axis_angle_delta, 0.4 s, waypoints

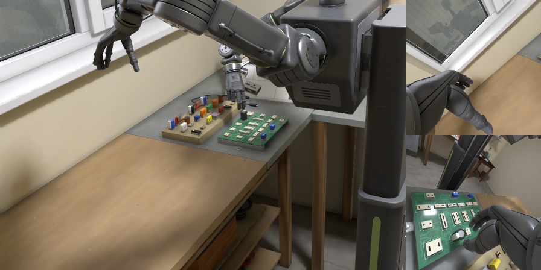R 468 -291 88, 0 -2 -100, -57 82 -2, 25, tips 13 21 104, 20 60 105, 5 58 105, -8 34 55, -18 33 50. L 502 266 416, 0 0 -100, -100 0 0, 81, tips 13 10 103, 18 -89 104, 3 -90 105, -11 -90 102, -24 -88 86. Base. Camera -308 1170 796, 49 -75 -44, -86 -51 -9

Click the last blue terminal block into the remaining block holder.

right position: 4.7 2.3 0.1; rotation: -0.07 -0.03 -1.00 40.0; gripper: 0.7; thumb: 0.2 1.6 -0.4; index: -0.1 -0.8 -0.1; middle: 0.0 -0.8 -0.2; ring: 0.0 0.0 -0.2; little: 0.1 0.0 -0.1
left position: 0.0 0.0 0.0; rotation: -0.82 0.57 0.02 0.1
base: 0.0 0.0 0.0
